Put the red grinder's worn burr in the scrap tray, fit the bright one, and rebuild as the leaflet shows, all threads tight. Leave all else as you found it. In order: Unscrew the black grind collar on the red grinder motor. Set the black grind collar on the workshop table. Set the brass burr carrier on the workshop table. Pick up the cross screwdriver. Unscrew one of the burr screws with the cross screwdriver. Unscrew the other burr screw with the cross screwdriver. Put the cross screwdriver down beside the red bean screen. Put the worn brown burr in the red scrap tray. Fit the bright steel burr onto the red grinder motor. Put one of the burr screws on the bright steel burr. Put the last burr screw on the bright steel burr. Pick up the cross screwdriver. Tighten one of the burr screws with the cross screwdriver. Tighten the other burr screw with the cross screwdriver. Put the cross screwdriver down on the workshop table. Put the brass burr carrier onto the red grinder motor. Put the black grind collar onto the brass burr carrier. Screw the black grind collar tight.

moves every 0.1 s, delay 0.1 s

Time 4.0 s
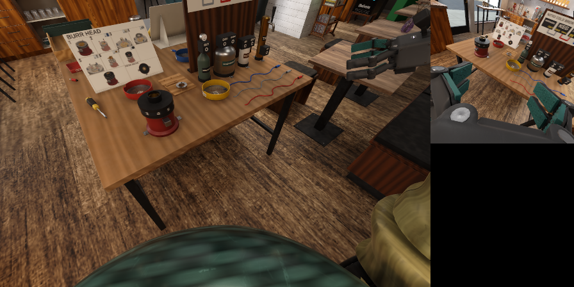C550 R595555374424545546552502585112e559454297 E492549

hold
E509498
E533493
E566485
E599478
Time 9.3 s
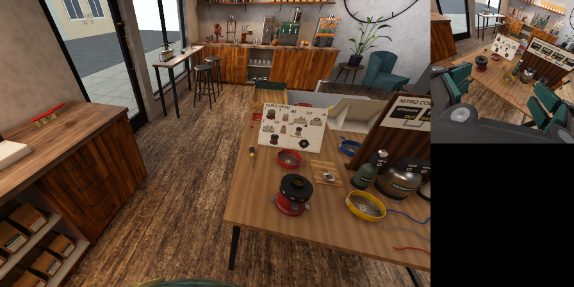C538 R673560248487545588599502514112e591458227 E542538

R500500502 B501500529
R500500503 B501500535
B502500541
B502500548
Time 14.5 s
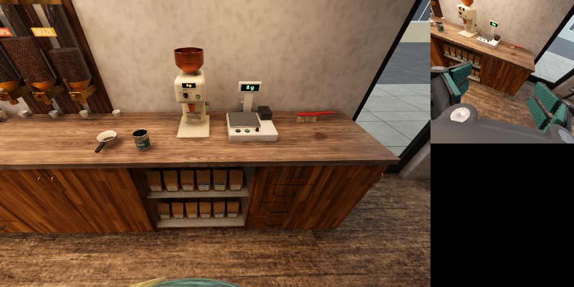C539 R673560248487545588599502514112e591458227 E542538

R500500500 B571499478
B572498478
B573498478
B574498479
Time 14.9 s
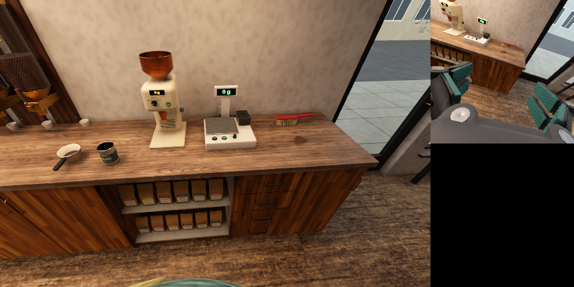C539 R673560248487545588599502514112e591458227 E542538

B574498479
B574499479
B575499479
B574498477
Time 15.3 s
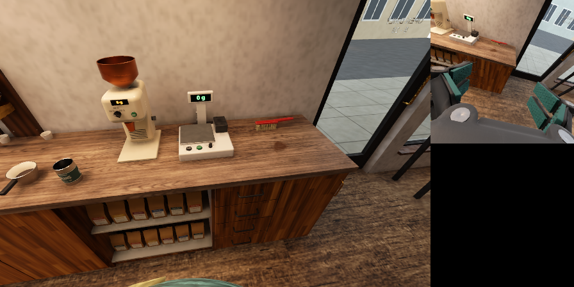C539 R673559248487545588599502514112e588458225 E542538

B572498477
B572498479
B571498480
B569499481
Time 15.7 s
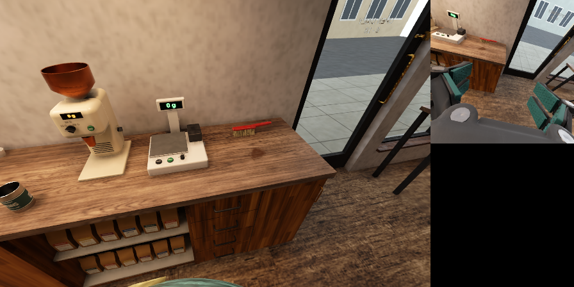C538 R673559248487545588599502514112e589458225 E542538

B567499481
B565499480
B562499481
B560499482
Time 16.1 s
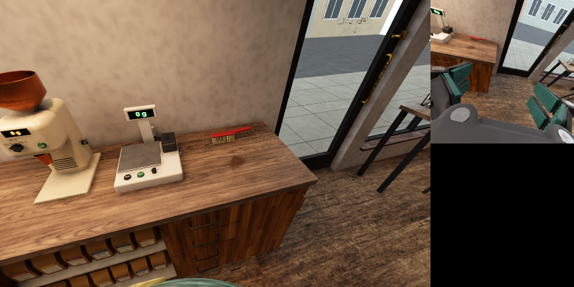C539 R673559248487545588599502514112e589458225 E542538

R499500501 B557499483
B554499484
R499499500 B550499485
B546499486
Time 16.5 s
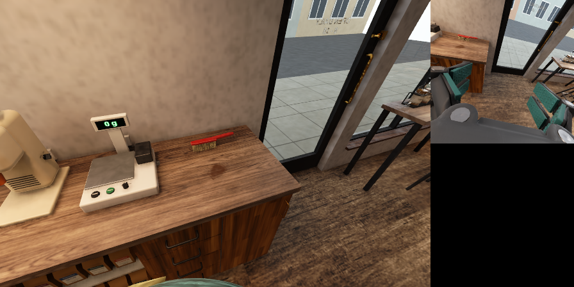C539 R673560248487545588599502514112e589458225 E542538

B543499488
B540499489
B535499490
B531499492
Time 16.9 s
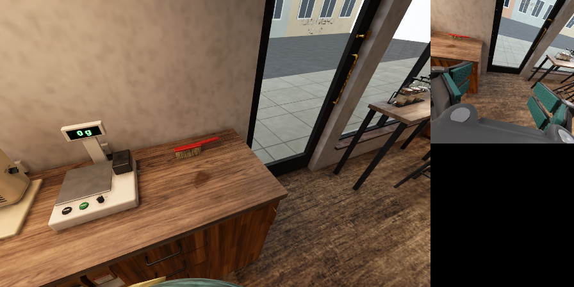C539 R673560248487545588599502514112e590458226 E542538

B526500494
B522500495
B518500494
B513500495
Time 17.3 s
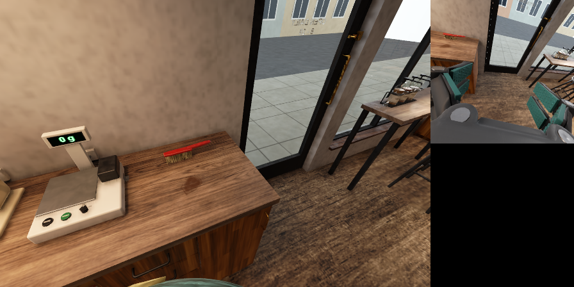C539 R673559248487545588599502514112e590458226 E542538

B509500497
hold
B502500495
B502500490
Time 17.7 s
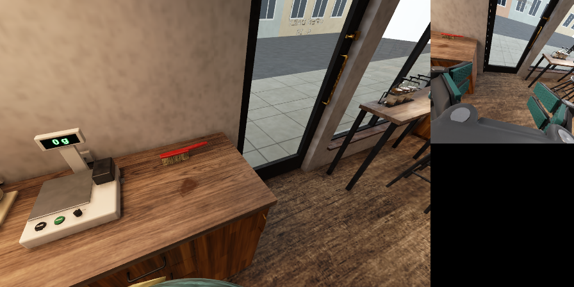C539 R673560248487545588599502514112e591458227 E542538

B505500483
B507499476
R501501499 B509499470
B512499465
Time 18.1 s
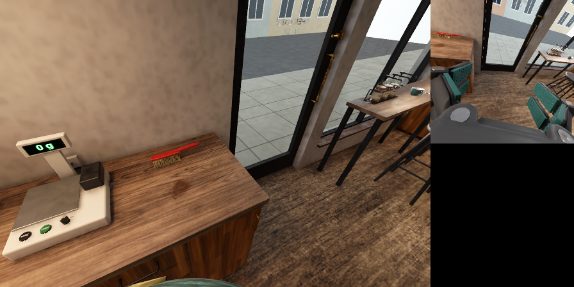C539 R673560248487545588599502514112e590458228 E542538

B514499459
B516499453
R500500500 B518499447
B520499442
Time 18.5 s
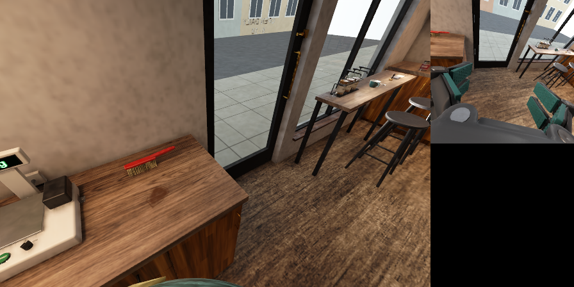C539 R673560248487545588599502514112e591458228 E542538

R500499499 B522498438
B523498433
B524498430
B525498426
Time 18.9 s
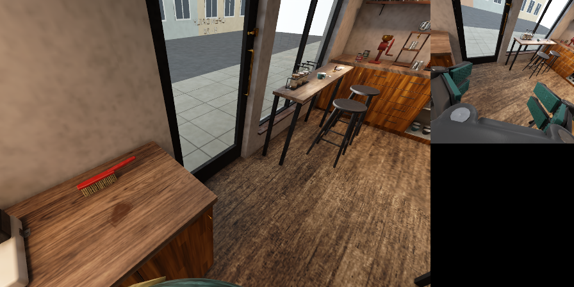C539 R673559248487545588599502514112e591458226 E542538

B527498423
B527498420
R500500500 B527498418
B528497417
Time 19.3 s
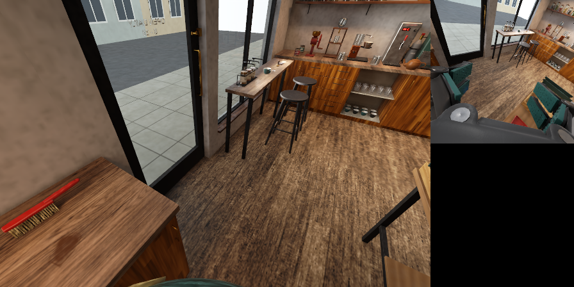C539 R673560248487545588599502514112e590458228 E542538

B528497416
B528497418
B528497419
B527497420
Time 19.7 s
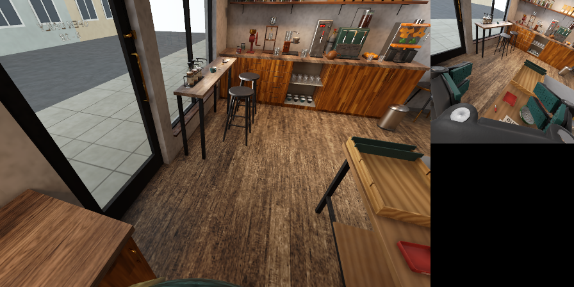C539 R673559248487545588599502514112e590458228 E542538

B527497422
B526498426
B525498429
B523498431
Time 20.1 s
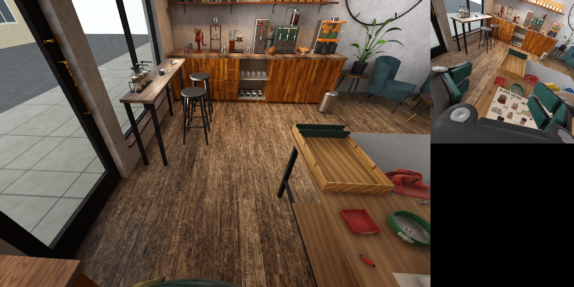C539 R673559248487545588599502514112e590458228 E542538

B522498435
B521498439
B519498445
R499500502 B516498451
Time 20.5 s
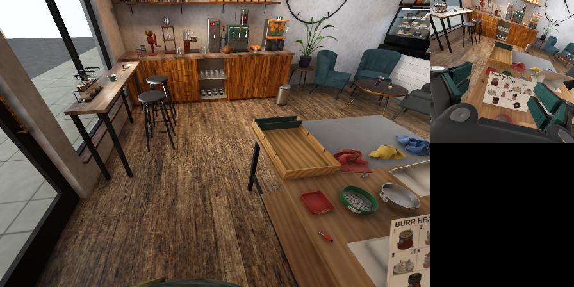C538 R673559248487545588599502514112e590458228 E542538

B515499457
B513499462
B511499467
R500500501 B509499473
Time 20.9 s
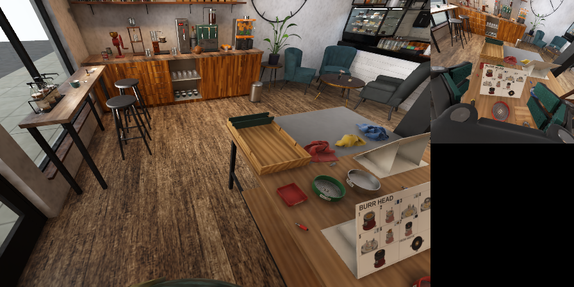C539 R673559248487545588599502514112e591458227 E542538

R499500501 B506499480
B504499486
R498499502 B502499492
hold
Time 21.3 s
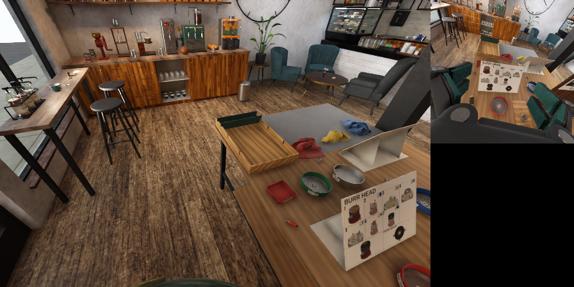C539 R673560248487545588599502514112e591458227 E542538

hold
hold
B500500500
E487501
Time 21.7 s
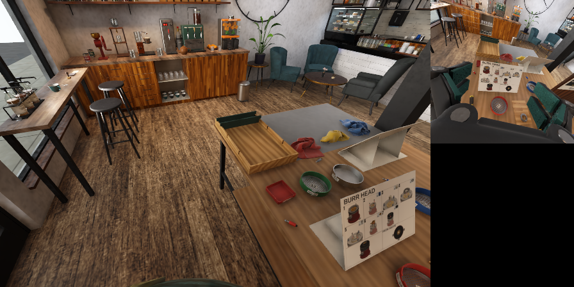C539 R673559248487545588599502514112e591458227 E542538

E462502
E428503
E396504
E372504
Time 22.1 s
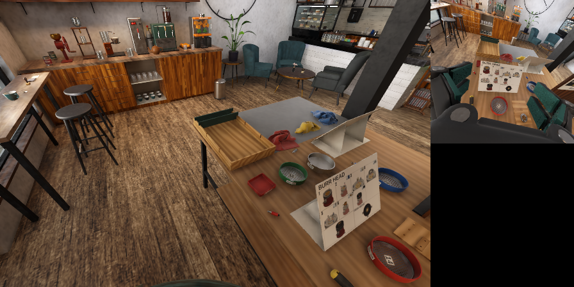C539 R669559271475545586596502527112e590458239 E534538

E361504
E365504
E382504
E411503
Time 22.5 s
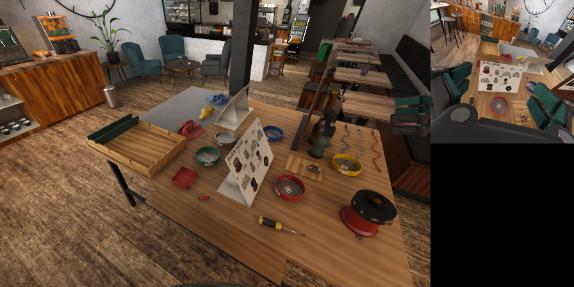C540 R611559361429545554562502579112e567457288 E498539

E448502
hold
hold
hold
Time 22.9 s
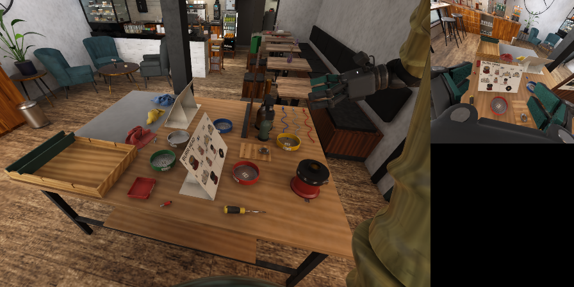C541 R576559382418545536541502591112e550457302 E484540

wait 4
R500500501500501500500
R501502504499503500500
R504504507498505501500e504501501
R506506511497508501500e507500501
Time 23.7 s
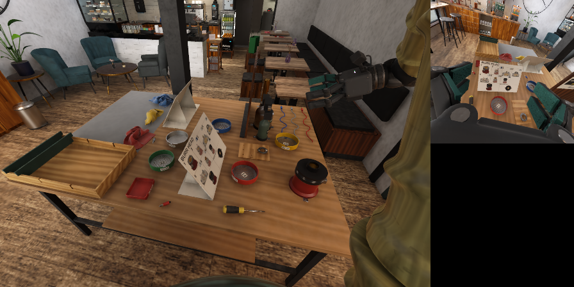C541 R576559384419545537543502590112e550457302 E484540

R509508514496511502500e507500502
R511510517495514502500e508501504
R514512521493516503500e509502504
R517513523492519504500e511502504
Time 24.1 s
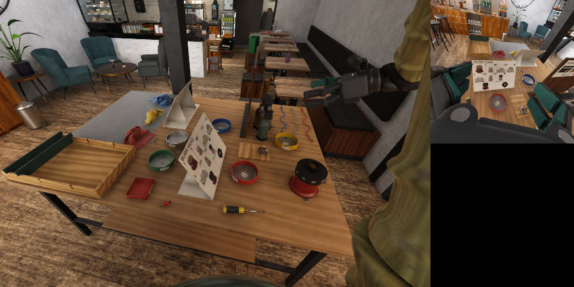C541 R580563390424546546556509582112e553458304 E484540

R521515525492522505500e512502504
R525517525491525506500e513503505
R529519525490528508500e513503505
R532521524489531510500e515504505
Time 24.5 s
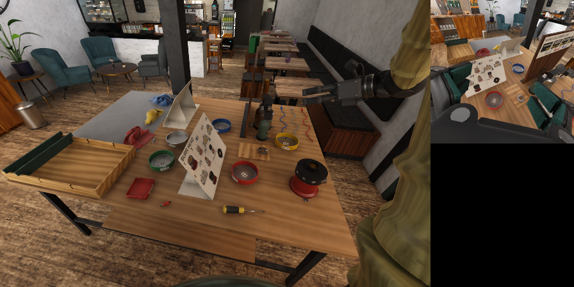C541 R587569399435547560574522563112e559459306 E484540

R535523522488533512500e516504506
R539526519487535514500e516505507
R541529515487537515500e517506507
R542532509487538517500e518506507
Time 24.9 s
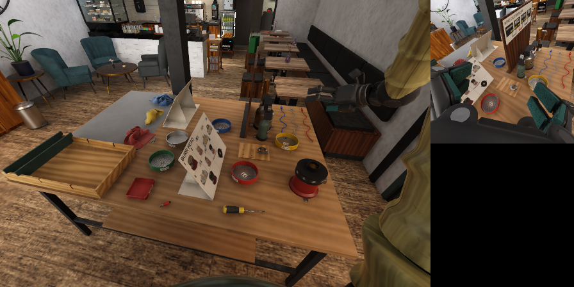C541 R604580410462551577588546513112e567461309 E484540

R543534503487540519500e518507507
R542537497487542520500e518508507
R539540490487543521500e518508508
R536541484487544521500e517508509
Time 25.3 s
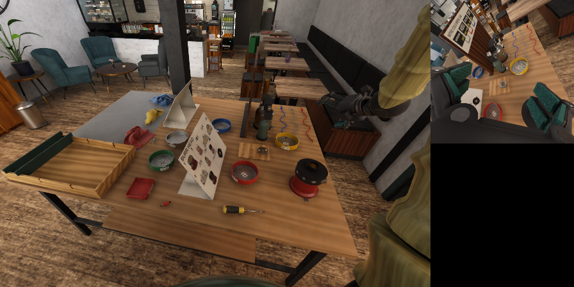C541 R622595413492561579561565456112e576464312 E484540

R531542480488545522500e516509509
R525542478489545522500
R518540478489545522500
R511536480490544521500
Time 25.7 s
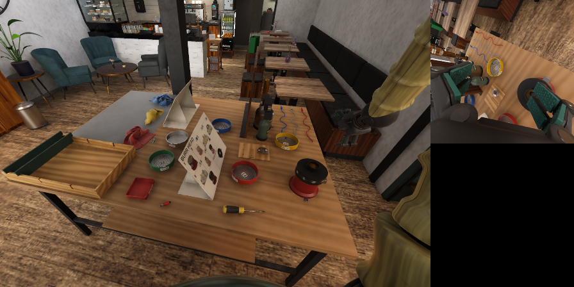C541 R635611406515574566506566425112e586469316 E484540

R505532484492542519500
R498528489493540517500
R493524494494538516500
R490520497494536516500e511513512
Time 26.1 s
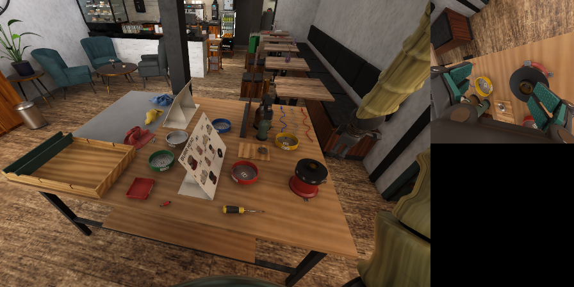C541 R639626398525588541440547435112e591474321 E484540

R488517499495534515500e514512509
R487515500495532513500e511512510
R484513502495529512500e508512510
R482510504496526511500e507511509
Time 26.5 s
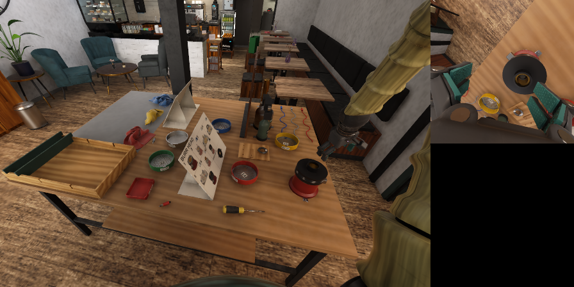C541 R634636397519596519405523481112e594480326 E484540

R483509503496524510500e507510508
R484507504496521509500e507510508
R485506504496518508500e506508506
R485505503496516507500e505507505
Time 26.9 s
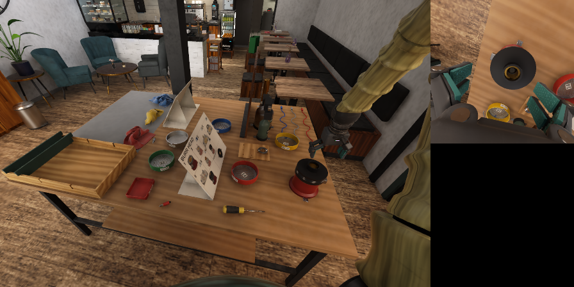C541 R627640399510599507402508517112e597484330 E484540

R487503502497514506500e505506504
R490501502498510504500e505504502
R493501501498507503500e504504502
R495501500499504502500
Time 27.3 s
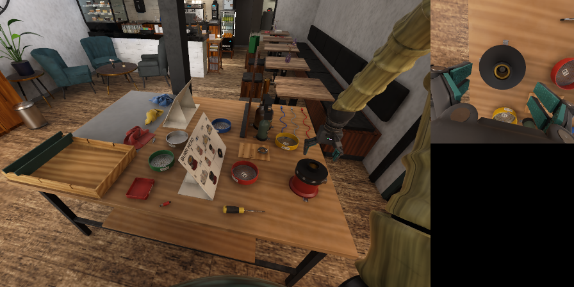C541 R622642400502600501407501537112e599486332 E484540

R497500501500502501500
R499499500
hold
hold
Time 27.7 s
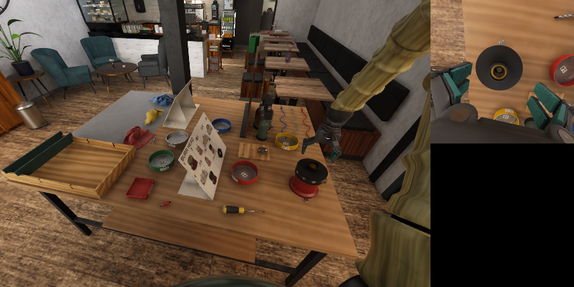C541 R621642400500600500409500541112e599487332 E484540

R499499500500502500468
R499500500500512500500
R499500500500524500500
R499501499500535500500
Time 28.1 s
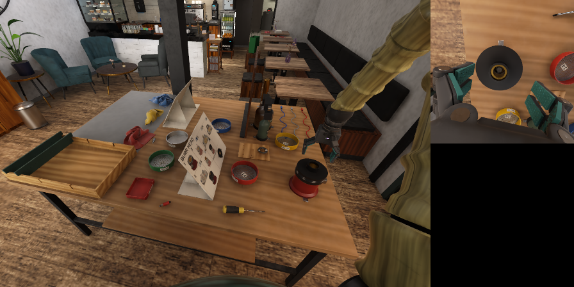C541 R620642401500600500410500544106e597487333 E484540

R499501499500543500500
R500501500500547501500
R499502500500547501500
R500502499500547500500
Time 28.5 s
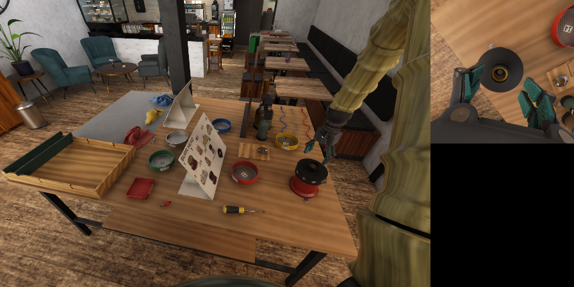C541 R621643400500600500455500589080e586487338 E484540

R499502499500547500500
R499502500500547500500
R499502500500547500500
R499502500500547500500
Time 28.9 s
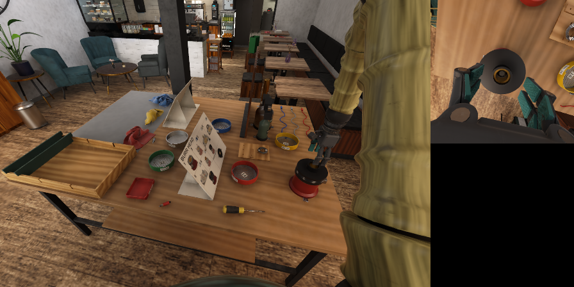C541 R621644400500600500526500597080e572491345 E484540

R500502499500547500500
R499502499500546500500
R499502499500547500500
R499502500500547500500
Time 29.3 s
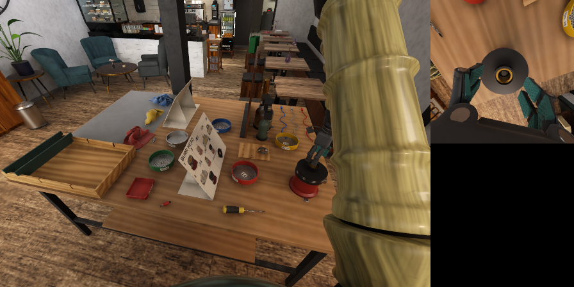C541 R621645400500600500583500556080e557497351 E484540

R500502500500545500500
R500502500500537500500
R500501499500526500500
R500499499500514500500
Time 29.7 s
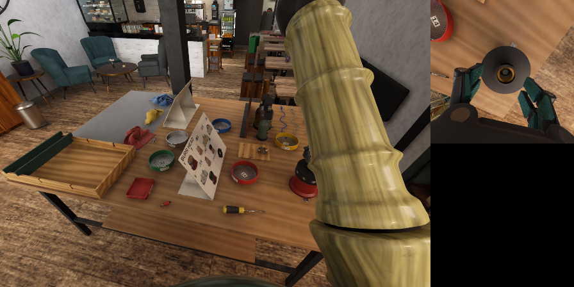C541 R621646400500600500600500500080e545504356 E484540

hold
hold
hold
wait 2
R499499499
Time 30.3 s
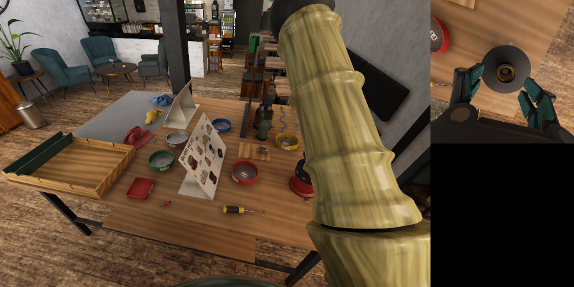C541 R621646400500600500598500482080e543506357 E484540

hold
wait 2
R502505500500500500488
R504510500
R505513501
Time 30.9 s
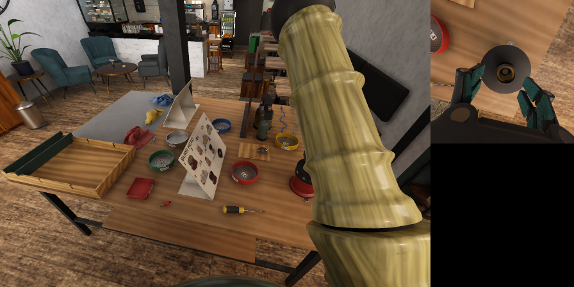C541 R621647400500600500598500482077e544506358 E484540

R505513501
R503516500
R501518499
R500518499
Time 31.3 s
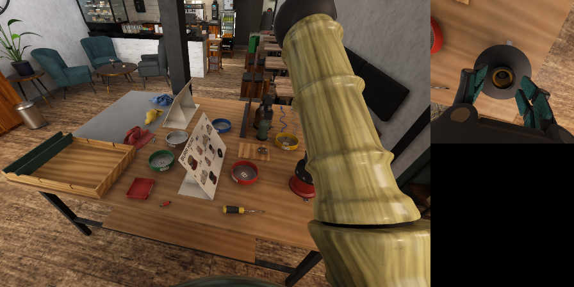C541 R623654401500600500598500482068e547510360 E484540

R500515500
R499510500
R499506500
R499502499
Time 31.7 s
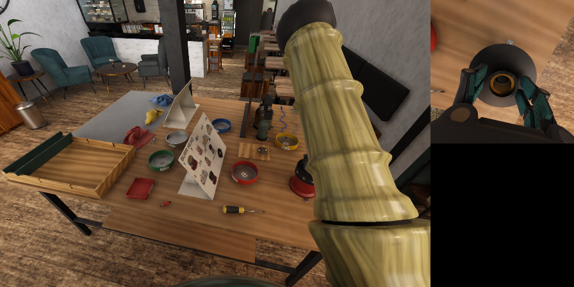C541 R623660401500600500598500482068e550514362 E484540

hold
hold
hold
R500500500500500500460
R500500500500500500460
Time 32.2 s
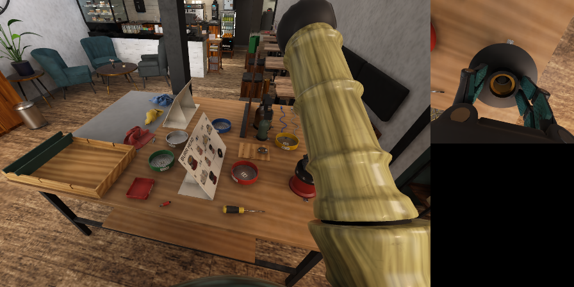C541 R623660401500600500598500482068e550514363 E484540

R500499500500500500460
R499499500500500500460
R499499500500496500490
R499499500500478500490
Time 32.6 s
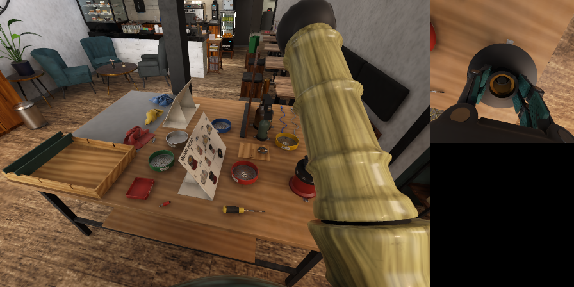C541 R623661401500600500598500482054e550514363 E484540

R499499500500458500490
R500499500500447500500
R500499500501446501500
R499498500501447501500
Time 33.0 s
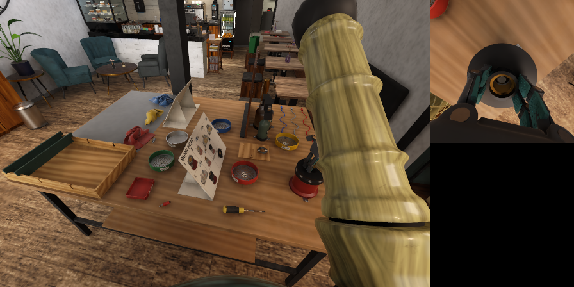C541 R623661401501600500597500524054e559509360 E484540

R499498500500446501500
R499498500500447501500
R499498500500447501500
R499498500500448501500
